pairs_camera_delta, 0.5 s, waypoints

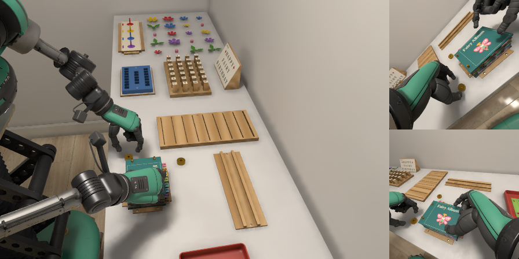R -122 122 869, -16 17 97, 98 -12 18, 39, tips 15 10 124, 15 84 125, 6 43 75, -10 40 66, -21 39 60. L -189 53 1017, -2 79 61, -100 -4 1, 23, tips 15 -20 125, 15 -73 125, 6 -43 74, -10 -40 66, -21 -39 60. Base. Camera 719, 2 -78 -62

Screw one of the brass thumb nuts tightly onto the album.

R: position x=+1 y=+14 z=+12 rotation rx=+0.0 ry=-0.4 rz=-0.3 grip=+1 thumb thumb_x=+0 thumb_y=-1 thumb_z=+0 index index_x=+0 index_y=+0 index_z=+0 middle middle_x=+0 middle_y=+0 middle_z=+0 ring ring_x=+0 ring_y=+0 ring_z=+0 little little_x=+0 little_y=+1 little_z=+0 | L: position x=-3 y=+17 z=+14 rotation rx=-0.1 ry=+0.0 rz=+0.0 grip=-1 thumb thumb_x=+0 thumb_y=+0 thumb_z=-1 index index_x=+0 index_y=+0 index_z=+0 middle middle_x=+0 middle_y=+0 middle_z=-1 ring ring_x=+1 ring_y=+0 ring_z=+0 little little_x=+0 little_y=+0 little_z=+0 | base forward=+0 left=+0 turn_left=+0.0
